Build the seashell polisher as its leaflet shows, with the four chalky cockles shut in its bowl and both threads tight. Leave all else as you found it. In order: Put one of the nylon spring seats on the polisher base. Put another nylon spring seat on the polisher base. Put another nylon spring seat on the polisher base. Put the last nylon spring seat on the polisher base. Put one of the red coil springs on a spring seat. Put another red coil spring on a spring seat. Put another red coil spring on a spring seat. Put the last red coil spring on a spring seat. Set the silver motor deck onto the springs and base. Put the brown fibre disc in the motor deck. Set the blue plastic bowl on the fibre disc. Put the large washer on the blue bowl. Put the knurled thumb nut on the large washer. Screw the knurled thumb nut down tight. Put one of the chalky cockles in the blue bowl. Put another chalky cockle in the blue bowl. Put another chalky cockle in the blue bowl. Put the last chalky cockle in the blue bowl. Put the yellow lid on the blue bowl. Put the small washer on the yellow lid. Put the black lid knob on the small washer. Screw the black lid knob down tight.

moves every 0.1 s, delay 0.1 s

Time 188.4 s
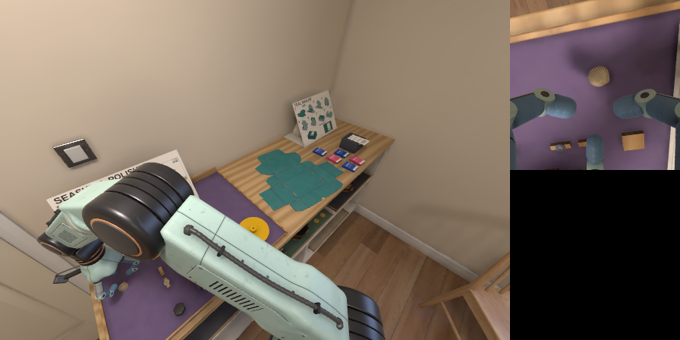C539 R395661308501600500495500600039t500472632i524514632m476514633e466553291

R497504499
hold
hold
R500508500
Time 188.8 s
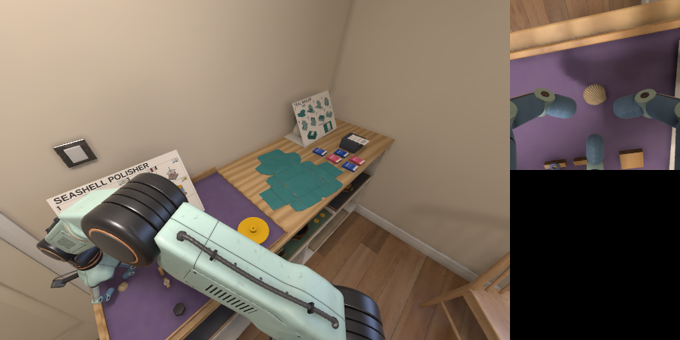C539 R392665307500600500495500600039t500472632i524514632m476514633e463556291

R500517500
R500522500
R500523500
R500518500500500501500
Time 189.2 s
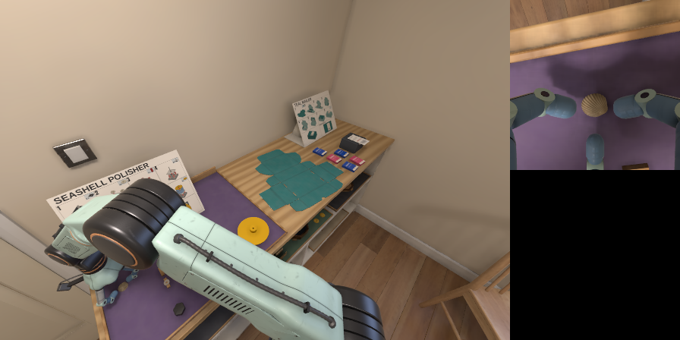C539 R392671307500600500495500600039t500472632i524514632m476514633e461559291

R501512500
hold
R500502499
hold
Ri500500501
Rt500506501i496498501m504498501
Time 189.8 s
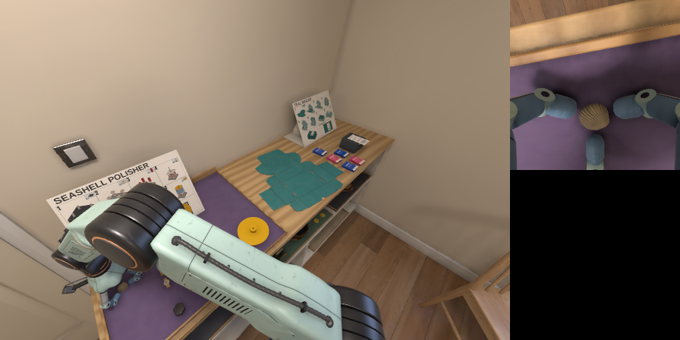C539 R392676307499600500495500600039t500473632i524514632m476514632e460562292

hold
Rt500505500
Rt500503500i496497500m504497500
Rt500503500i496497500m504497500
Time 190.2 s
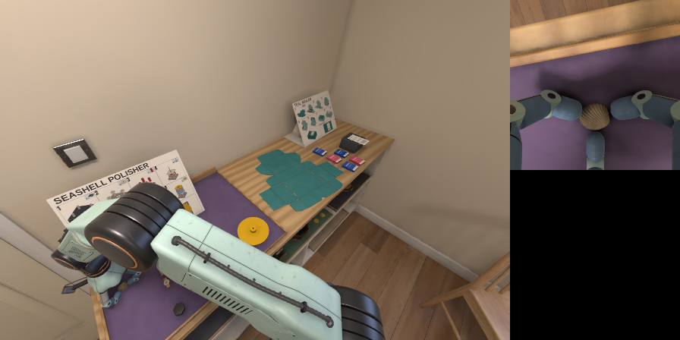C539 R392676307499600500495500600031t500478633i521513633m479513633e460562292

Ri496497500m504497500
Rt500503500i496497500m504497500
Rt500503500i496497500m504497500
Rt500504500i496497500m504498500
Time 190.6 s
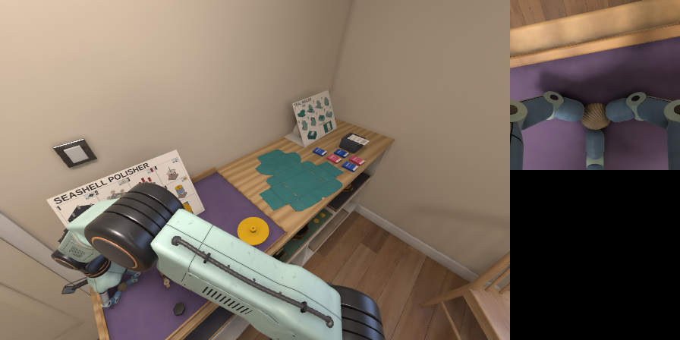C539 R392676307499600500495500600023t500480633i517510633m483510632e460562292

Rt500501500i496498500m504498500
Rt500500499i498499499m502499499
Rt500502498i495498497m505497497
R500502500
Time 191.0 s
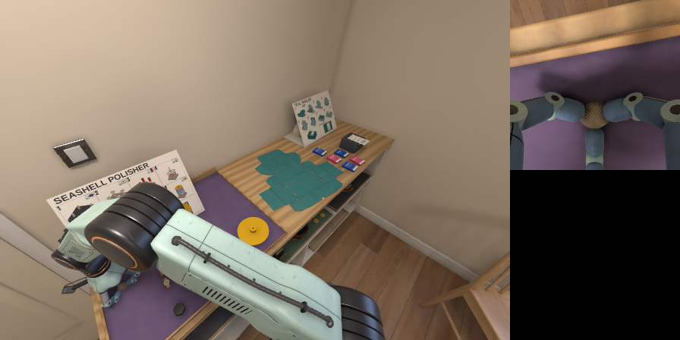C539 R392676307499600500495500600021t500480633i516509633m484509633e460562292

R500497500t500504498
R502489501500499500500i495498497
R510476504501496500500
R520465507503492500500
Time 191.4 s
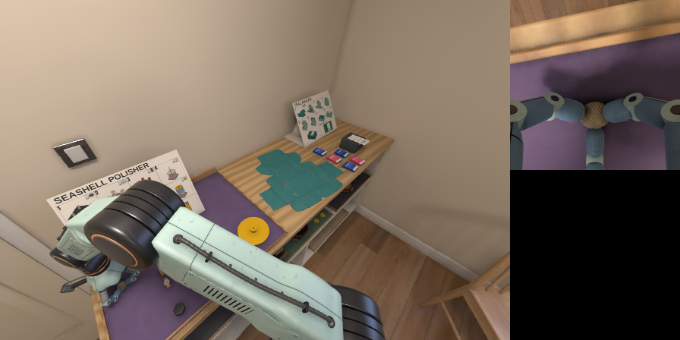C539 R393673307499600500494500600021t500480633i516509633m485509632e461560292

R531458512505487499500
R541454515506482498500
R546454517507478498500
R548456518508476497500
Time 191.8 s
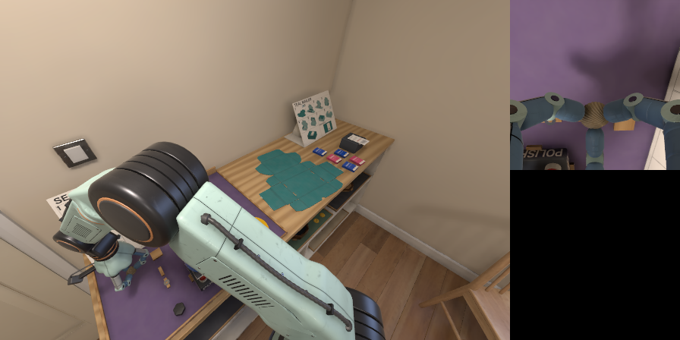C539 R405657312499600507476493597021t500480633i516509633m485509632e473543291

R550458519508475496500
R550460519509475495500
R552462520509475494500
R555465521509476493500
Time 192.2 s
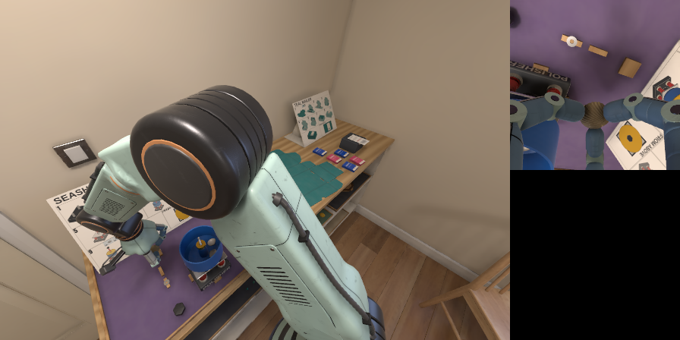C539 R426638321497598519442483580021t500480633i516509633m485509632e493525288

R555471521508478493500
R555477521507480493500
R546491518505485495500
R536507514504490496500
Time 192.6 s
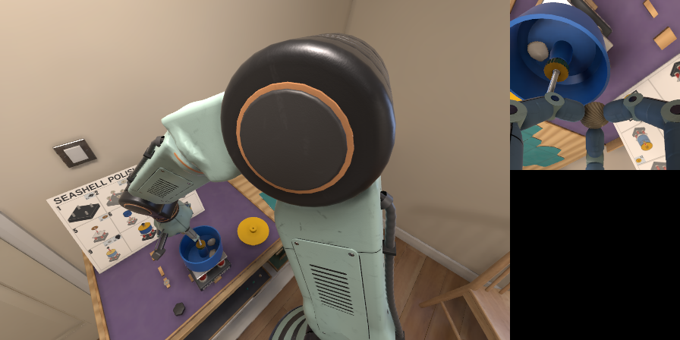C539 R452625332497595531416481551021t500480633i516509633m485509632e514514284

R521523508503494496500
R509533504502496497500
R502530501
R500521500
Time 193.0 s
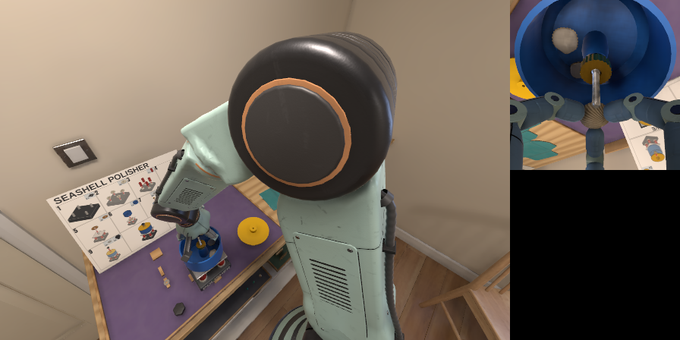C539 R460635335498594534411483543021t500480633i516509633m485509632e515514285

R500510500
hold
hold
Rt500503499i496498498m503497498
Rt500501499i499499499m501499499
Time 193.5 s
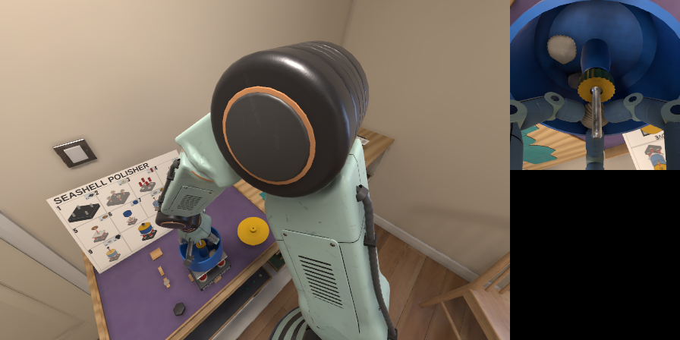C539 R460639336498594534411482543021t500480633i516509633m485509632e512516287

Rt500499500i501501500m499501500
Rt500497500i503502500m497502500
Rt500494500i505503500m495503500
Rt500493500i508504500m492504500
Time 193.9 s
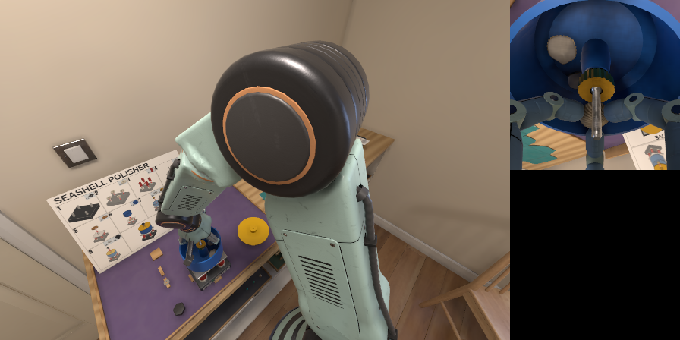C539 R460639336498594534411482543022t500480633i516509632m484509632e512516287

Ri506504500
Rm496502500
hold
hold
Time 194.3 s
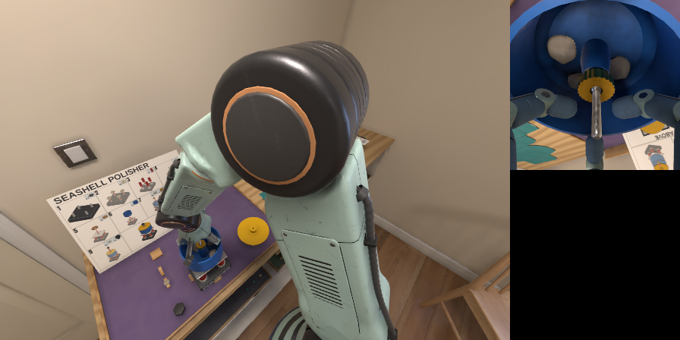C539 R460639336498594534411482543038t500473633i523513633m477513632e512516287

hold
R500499500
R500497500
R500490500500501501500
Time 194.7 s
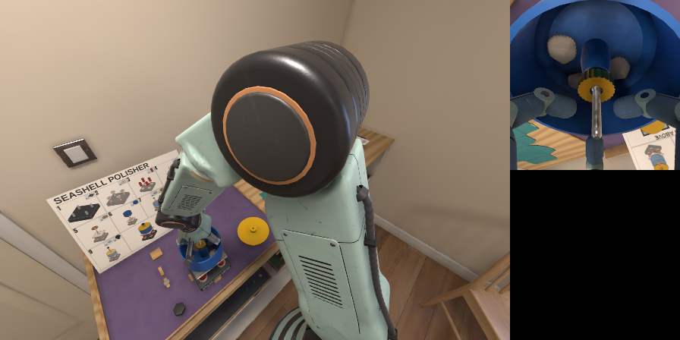C539 R460639336498594534411482543039t500472633i524514633m476513632e512516287

R498480502499504502500
R490468510495516505500
R480462518491528508500
R473472524490534509500
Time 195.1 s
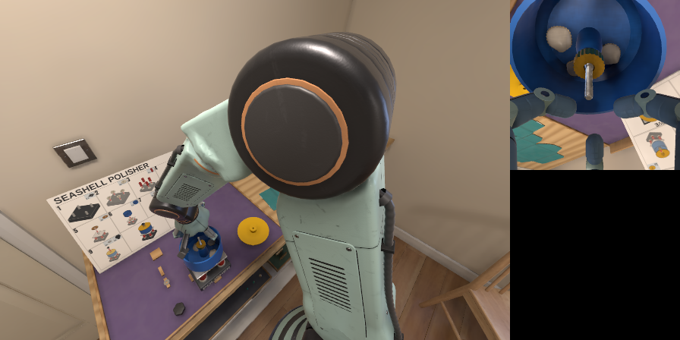C539 R458630337498595531418481553039t500472633i524514633m476513632e515514286

R471488527489537508500
R474511524489538506500
R480531519489539505500
R487548513489540504500
